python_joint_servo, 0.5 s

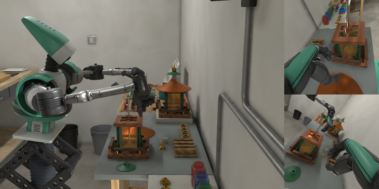R joints 116 66 -99 80 150 -81 -69, 506 -263 284, -2 34 -94, 11 94 33, 19, tips 15 30 125, 23 64 126, 6 64 125, -10 40 66, -21 40 60. L joints 88 67 -76 107 116 -64 -15, 458 164 174, -28 -20 -94, -58 82 -1, 49, tips 15 -15 124, 24 -79 126, 7 -79 125, -10 -40 66, -21 -39 59. Torso joints 225. Base. Camera 573 -1692 700, -4 97 -23, 100 4 -1
right.servo_j([2.031, 1.153, -1.733, 1.394, 2.617, -1.409, -1.213])
right.gripper.move(0.019)
right.move_thumb(0.015, 0.030, 0.125)
right.move_index(0.023, 0.064, 0.126)
right.move_middle(0.006, 0.064, 0.125)
right.move_ring(-0.010, 0.040, 0.066)
right.move_little(-0.021, 0.040, 0.060)
left.servo_j([1.539, 1.174, -1.333, 1.864, 2.028, -1.117, -0.256])
left.gripper.move(0.049)
left.move_thumb(0.015, -0.015, 0.124)
left.move_index(0.024, -0.079, 0.126)
left.move_middle(0.007, -0.079, 0.125)
left.move_ring(-0.010, -0.040, 0.066)
left.move_little(-0.021, -0.039, 0.059)
torso.move(0.225)
base.move(0.000, 0.000, 0.000)

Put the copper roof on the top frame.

right.servo_j([2.029, 1.152, -1.733, 1.391, 2.617, -1.410, -1.215])
right.move_little(-0.021, 0.039, 0.060)
left.servo_j([1.441, 1.313, -1.394, 1.768, 2.126, -1.106, -0.568])
left.gripper.move(0.052)
left.move_thumb(0.015, -0.014, 0.124)
left.move_index(0.024, -0.081, 0.126)
left.move_middle(0.007, -0.079, 0.126)
left.move_little(-0.021, -0.039, 0.060)
